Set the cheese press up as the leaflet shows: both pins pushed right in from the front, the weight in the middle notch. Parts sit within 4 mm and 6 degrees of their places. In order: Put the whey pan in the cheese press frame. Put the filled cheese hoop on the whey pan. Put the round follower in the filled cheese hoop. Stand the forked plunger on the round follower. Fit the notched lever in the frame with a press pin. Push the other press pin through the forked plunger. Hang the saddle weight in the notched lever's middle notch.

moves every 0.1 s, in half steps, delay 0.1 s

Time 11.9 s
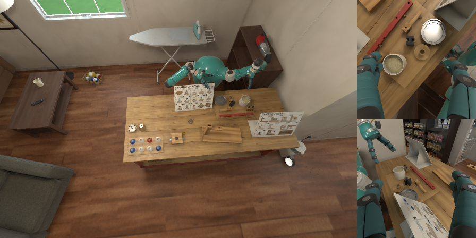C566 R577790479585529456455499411126t500425646i512574647m488574647e475827502 L664806487473592472433503574126t500575645i512426647m488426647e721803541

hold
R500494500 L500496500
R501482503e496478507 L501484503e502486501
R502466505e494460515 L501466503497500501500e503468504
R500452504497500501500e494446519 L501452503e504454505
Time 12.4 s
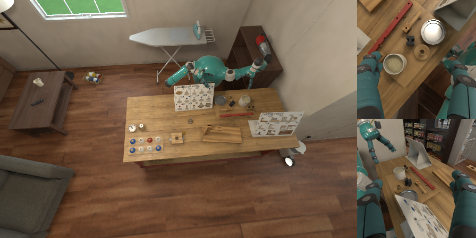C566 R577787480585529456455499411126t500425646i512574647m488574647e475825502 L664804488473592471433503574126t500575645i512426647m488426647e721802540

R501444503e497442519 L501446503e503446502
R501442503e499440518 L501444503500500500500e503444504
R501450503500500500500e498448520 L501450503e503448506
R501454503e498452520 L501454503e504450509
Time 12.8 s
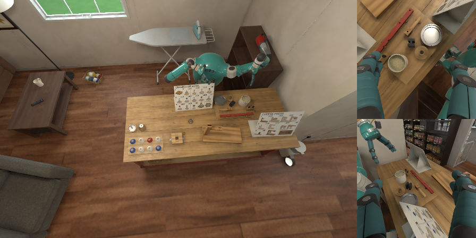C566 R577775481585529456455497411126t500425646i512574647m488574647e475812506 L665792488472591470433504574126t500575645i512426647m488426647e722791541

R501458503498500499500e499456522 L499458502498500499500e505450512
R501460503e501458523 L500460500e506450515
R500462500e500458525 L500462500e505448516
R501464498e502462526 L500464500e506450515
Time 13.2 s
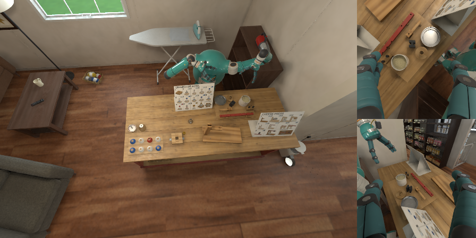C566 R577765481585528456455496411126t500425646i512574647m488574647e474802511 L665782489473591470433504574126t500575645i512426647m488426647e723780543

R500470496502500501500e502468529 L499470497502500501500e506448515
R498482492e503476536 L499480493e507446520
R495500488503500499500e500494525 L498496492503500499500e502460513
R498508492 L497502494e498482503
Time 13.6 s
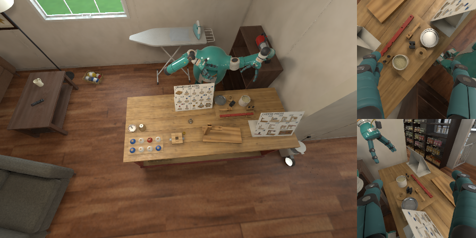C566 R577760480585529456455497411126t500425646i512574647m488574647e475795517 L665777488472591471433503574126t500575645i512426647m488426647e724769546

R499510493504502500500 L498504495503500499500e497498496
hold
hold
hold
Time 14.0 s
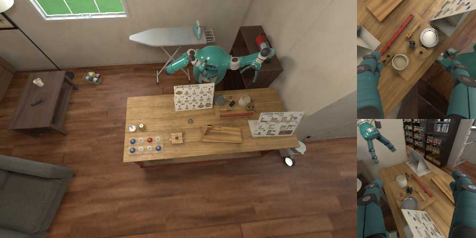C566 R577761479585529456455499411126t500425646i512574647m488574647e475795518 L664778487473592472433502574126t500575645i512426647m488426647e724766547

L499498502t500503499i500497499m500497499
Lt500512493i500488494m500488494
Lt500521486i500479487m500479487
R499498502 Lt500522482i500476484m500476484
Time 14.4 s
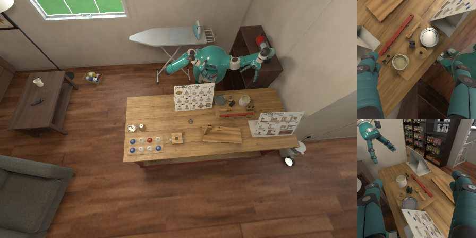C566 R577761479585529456454499411126t500425646i512574647m488574647e475795518 L664777487473592472433503574126t500582642i512420644m488420644e724766547

Lt500517486i500482487m500482487
Lt500509492
hold
hold
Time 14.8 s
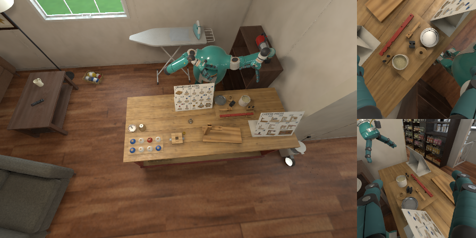C566 R577761479585529456454499411126t500425646i512574647m488574647e475795519 L664777487473592472433503574126t500601627i512399630m488399630e724766547

L491518491505484503500t500498502i500503502m500503502
L479540479514466508500t500489509i500512507m500512507
L467562468521448512500t500495503i500503503m500503503
L458578461526436515500t500495504i500502501m500502501
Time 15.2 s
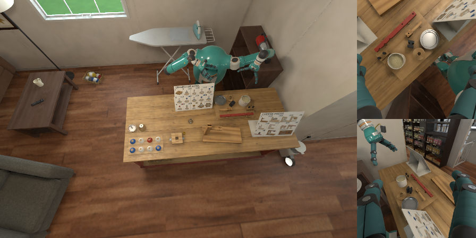C566 R577761479585529456454499411126t500425646i512574647m488574647e475795519 L661783485474593474421495561126t500597631i512405633m488405633e724765546

L453586460531432515500t500496503i500504502m500504502
L453586460532434513500t500497503i500503501m500503501
L453586465534434512500t500497503i500504502m500504502
L451588468534434512500t500495503i500503501m500503501
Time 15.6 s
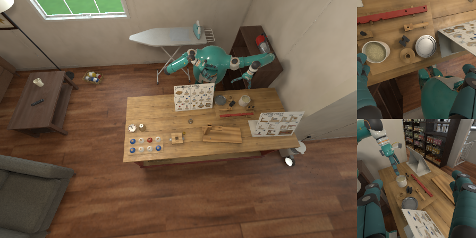C566 R577761479585529456454499411126t500425646i512574647m488574647e475795518 L651802476476596484403478513126t500592634i512407635m488407635e722763534

L451592473535434510500t500487507i500510505m500510505
L450594479538434510500t500499500i500501501m500501501
L450596486539434508500t500504498i500499500m500499500
L452598492537432507500
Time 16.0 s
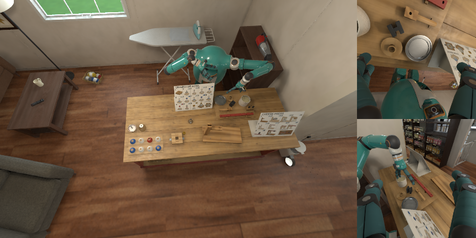C566 R577761479585529456454499411126t500425646i512574647m488574647e475795518 L641822472473596499412475460126t500586638i512412637m488412637e720772514

L454598500535430508500e488538456
L458598509532428509500
L463596516530428508500
L469590519526430507500
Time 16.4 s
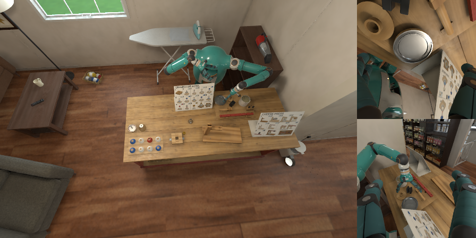C566 R577761479585529456454499411126t500425646i512574647m488574647e475795518 L632841472467594508441486421126t500591635i512410637m488410637e717782503

L477572517519444506500
L482550515515460506500
L491526509507478504500
L498508503502492501500
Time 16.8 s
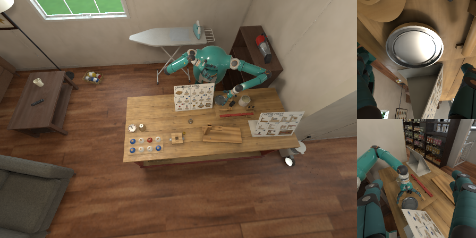C566 R577761479585529456454499411126t500425646i512574647m488574647e475795518 L626856476460591508479499402126t500591635i512410636m488410636e717788501

hold
hold
L495516502t500495504i500504503m500504503
L491530504502500501500t500494504i500505503m500505503
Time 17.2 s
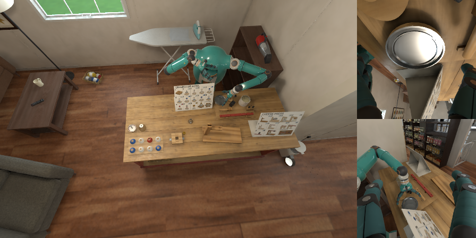C566 R577761479585529456454499411126t500425646i512574647m488574647e475795518 L626857476459591508483500402126t500591635i512410636m488410636e717788501

L488536505t500494505i500505504m500505504
L488536505t500494504i500504503m500504503
L490532506t500494504i500504503m500504503
L492524502t500492504i500505503m500505503
